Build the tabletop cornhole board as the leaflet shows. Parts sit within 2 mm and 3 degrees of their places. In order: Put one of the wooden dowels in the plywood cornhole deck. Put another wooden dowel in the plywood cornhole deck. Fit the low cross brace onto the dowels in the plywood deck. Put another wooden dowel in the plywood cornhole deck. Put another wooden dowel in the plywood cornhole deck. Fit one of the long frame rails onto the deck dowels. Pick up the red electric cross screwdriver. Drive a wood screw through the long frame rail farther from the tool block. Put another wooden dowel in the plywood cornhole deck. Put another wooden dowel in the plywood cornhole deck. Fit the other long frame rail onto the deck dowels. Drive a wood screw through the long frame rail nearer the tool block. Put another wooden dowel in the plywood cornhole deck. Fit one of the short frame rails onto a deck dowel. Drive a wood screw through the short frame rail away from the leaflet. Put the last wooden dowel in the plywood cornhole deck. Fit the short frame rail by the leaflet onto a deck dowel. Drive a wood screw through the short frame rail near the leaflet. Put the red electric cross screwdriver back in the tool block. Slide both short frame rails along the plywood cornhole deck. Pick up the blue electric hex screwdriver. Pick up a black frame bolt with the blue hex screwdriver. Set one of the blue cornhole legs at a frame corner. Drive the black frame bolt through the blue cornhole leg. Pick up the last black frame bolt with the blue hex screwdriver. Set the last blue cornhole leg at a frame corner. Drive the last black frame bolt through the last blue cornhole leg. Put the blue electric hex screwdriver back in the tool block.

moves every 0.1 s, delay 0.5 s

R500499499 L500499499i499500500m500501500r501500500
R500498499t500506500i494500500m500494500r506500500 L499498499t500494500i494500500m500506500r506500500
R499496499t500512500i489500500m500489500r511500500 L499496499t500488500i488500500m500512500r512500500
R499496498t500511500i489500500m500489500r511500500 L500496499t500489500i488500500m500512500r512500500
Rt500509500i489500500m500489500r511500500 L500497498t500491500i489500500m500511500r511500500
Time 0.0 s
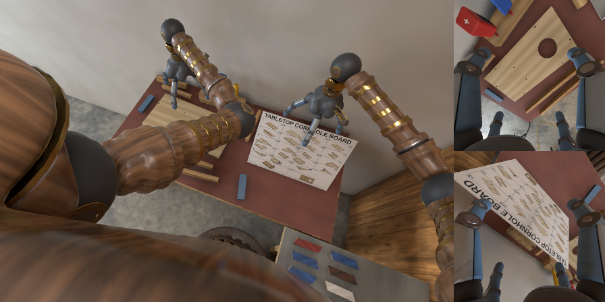C563 R588688376500600500409500542195t500390679i609500679m500609679r391500679e629625280 L454695428500600500591500458195t500610679i610500679m500390679r390500679e507631337

Rt500506500i489500500m500489500r511500500 Lt500494500i489500500m500511500r511500500
Rt500505500i489500500m500489500r511500500 Lt500495500i489500500m500511500r511500500
Rt500505500i489500500m500489500r511500500 Lt500494500i489500500m500511500r511500500
Rt500507500i489500500m500489500r511500500 Lt500493500i489500500m500511500r511500500
Rt500508500i489500500m500489500r511500500 Lt500492500i489500500m500511500r511500500
R499498498t500508500i489500500m500489500r511500500 L499499498t500492500i489500500m500511500r511500500
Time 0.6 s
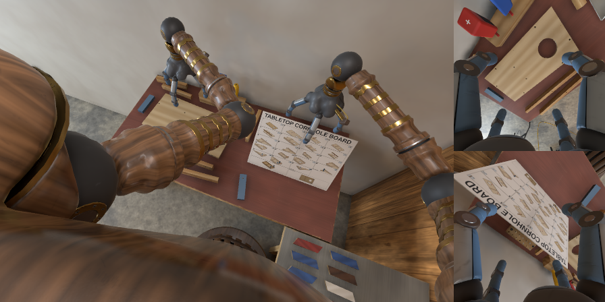C563 R588687376500600500409500542171t500404679i595500679m500595679r405500679e630625280 L454693428500600500591500458170t500596679i594500679m500406679r406500679e507630337

Rt500508500i489500500m500489500r511500500 Lt500491500i488500500m500512500r512500500
Rt500509500i489500500m500489500r511500500 Lt500491500i488500500m500512500r512500500
Rt500509500i488500500m500488500r512500500 Lt500491500i488500500m500512500r512500500
Rt500509500i488500500m500488500r512500500 Lt500491500i488500500m500512500r512500500
Rt500509500i488500500m500488500r512500500 Lt500490500i488500500m500512500r512500500
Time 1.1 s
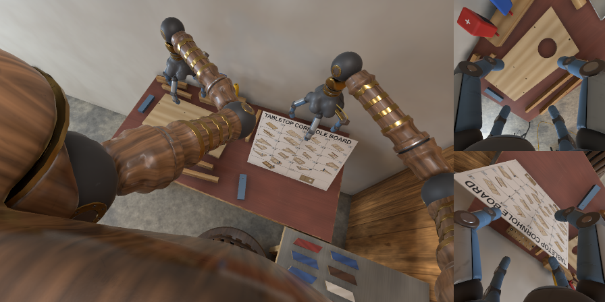C563 R588687376500600500409500542141t500416679i576500679m500576679r424500679e630625280 L454693428500600500591500458140t500584679i576500679m500424679r424500679e507630337

Rt500511500i487500500m500487500r513500500 Lt500488500i488500500m500512500r512500500
Rt500512500i487500500m500487500r513500500 L498498500t500488500i487500500m500513500r513500500
Rt500512500i487500500m500487500r513500500 L495496502501500500500t500488500i487500500m500513500r513500500
Rt500513500i487500500m500487500r513500500 L493495505502500500500t500487500i487500500m500513500r513500500e492502505
Rt500513499i487500499m500487499r513500499 L490494508503500500500t500487500i487500500m500513500r513500500e488504506
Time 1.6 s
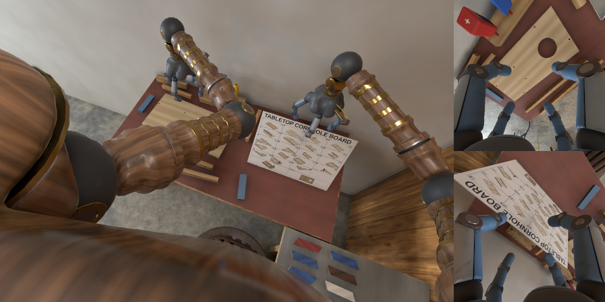C563 R588687375500600500409500542113t500428679i561500679m500561679r439500679e630625280 L454693427500600500591500458111t500571679i560500679m500440679r440500679e507630337

Rt500513499i487500499m500487499r513500499 L488493510503500499500t500487500i487500500m500513500r513500500e486504507
Rt500513500i487500500m500487500r513500500 L485492511504500499500t500487499i487500499m500513499r513500499e484504508
Rt500512500i488500500m500488500r512500500 L483492512504500500500t500487499i486500499m500514499r514500499e482505508
Rt500512500i488500500m500488500r512500500 L481490513505500500500t500487500i487500500m500513500r513500500e479505508
Rt500512500i494500500m500494500r506500500 L480490513505500499500t500489500i489500500m500511500r511500500e477506508
